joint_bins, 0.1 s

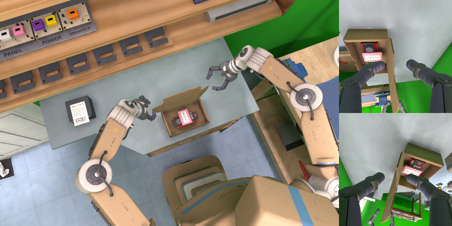R joints 101 12 -126 47 -42 49 -51, 557 -141 1082, 5 49 -87, -95 -24 -18, 36, tips 0 -27 146, 0 26 147. L joints 107 27 -122 78 -40 25 -21, 527 169 1083, 18 -41 -89, 98 15 13, 36, tips 0 27 146, 0 -26 146. Torso joints 632. Base. Camera 239 185 2087, 23 -9 -97, -32 -95 1

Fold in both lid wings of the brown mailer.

126 130 132 134 128 118 130 73 128 128 128 128 128 128 125 128 129 129 131 124 128 74 128 128 128 128 128 128 128 128 128 128
